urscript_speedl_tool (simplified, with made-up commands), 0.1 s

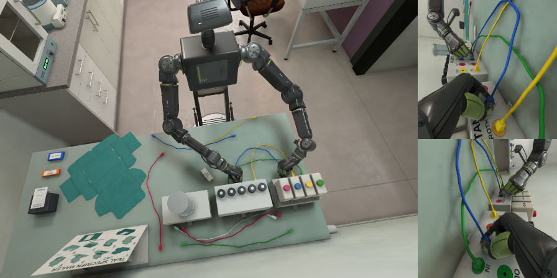R 79 1122 237, 13 73 -67, 98 -1 17, 0, tips 19 40 122, 15 61 125, 7 45 63, -10 43 56, -22 42 50. L 346 1122 272, 4 74 -67, 100 -2 4, 0, tips 19 -38 122, 16 -60 124, 7 -45 63, -10 -43 56, -22 -42 51. Base. Camera 1175, -7 91 42, 100 7 0

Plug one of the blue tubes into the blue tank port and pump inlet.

right: speedl(in_tool([0.000, -0.010, 0.001, 0.00, 0.00, 0.00]), a=5)
right: rq_move(255)
right: set_thumb([0.000, 0.000, 0.000])
right: set_index([0.000, 0.000, 0.000])
right: set_middle([0.000, 0.000, 0.000])
right: set_ring([0.000, 0.000, 0.000])
right: set_little([0.000, 0.000, 0.000])
left: speedl(in_tool([0.000, 0.000, 0.000, 0.00, 0.00, 0.00]), a=5)
left: rq_move(255)
left: set_thumb([0.000, 0.000, 0.000])
left: set_index([0.000, 0.000, 0.000])
left: set_middle([0.000, 0.000, 0.000])
left: set_ring([0.000, 0.000, 0.000])
left: set_little([0.000, 0.000, 0.000])
set_base([0.000, 0.000, 0.00])
